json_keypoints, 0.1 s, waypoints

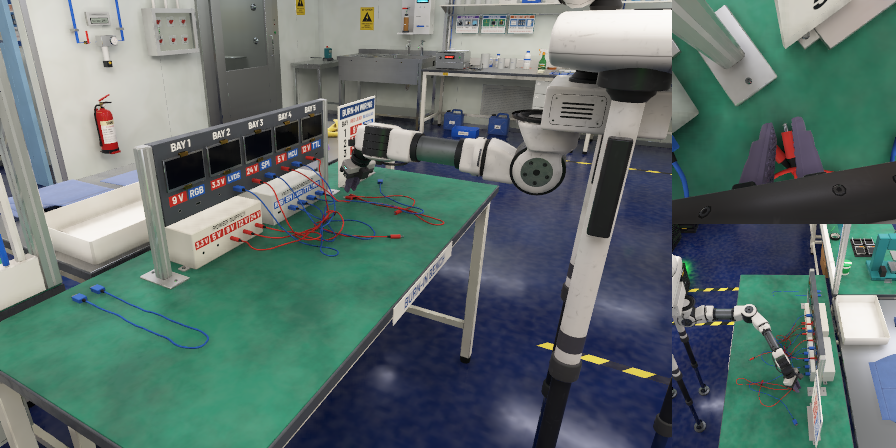R 859 -374 36, 39 -21 -90, -45 -89 2, 18. Base. Camera 165 1074 587, 42 -82 -39, -89 -46 -1
{"arm": {"points": [812.3, -347.9, 143.3, 867.2, -356.9, 35.3, 850.1, -390.4, 36.0]}, "base": [0.0, 0.0, 0.000]}

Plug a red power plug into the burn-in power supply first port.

{"arm": {"points": [818.4, -352.6, 135.2, 872.1, -360.4, 26.5, 855.1, -394.0, 27.1]}, "base": [0.0, -0.1, 0.000]}
